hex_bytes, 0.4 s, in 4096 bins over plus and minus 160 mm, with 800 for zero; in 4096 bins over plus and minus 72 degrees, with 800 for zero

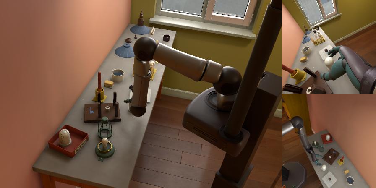R 22 995 1256, -53 56 63, 77 0 64, 76, tips 15 1 124, 24 92 125, 6 92 126, -10 40 66, -21 39 60. Base. Camera 1134, 4 61 79, 100 -7 0

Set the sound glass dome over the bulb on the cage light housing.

75698185C7AD80183734F800800800800800800800800800800800800800800800800800800
